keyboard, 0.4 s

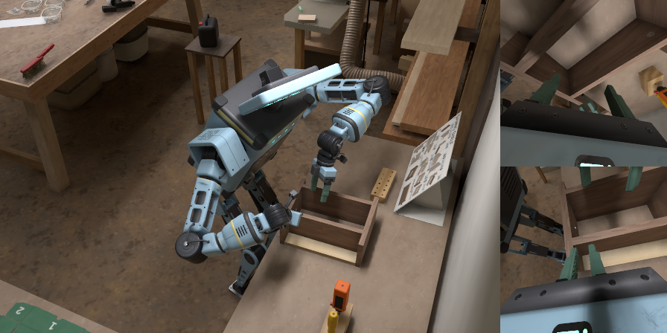R 84 1372 1213, 29 71 64, 91 0 -40, 20. L 189 1345 1295, -19 93 -32, 30 -26 -92, 84. Base. Camera 2312, -3 68 73, 100 5 0

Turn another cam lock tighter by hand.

L> a29 w13 k6 e29 l9
